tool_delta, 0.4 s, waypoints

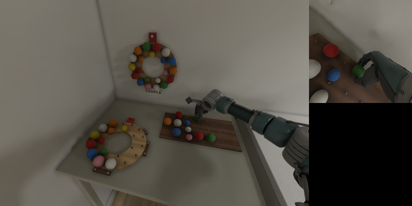R 257 522 587, 0 100 0, 14 0 99, 39, tips 15 19 125, 24 72 126, 7 72 126, -10 40 66, -21 39 60. Base. Head -7 36. Camera 559, 0 58 81, 100 0 0

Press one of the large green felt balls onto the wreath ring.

R520494451500500499482t501517497i499490498m499490497r500500495l501500495 B500500500
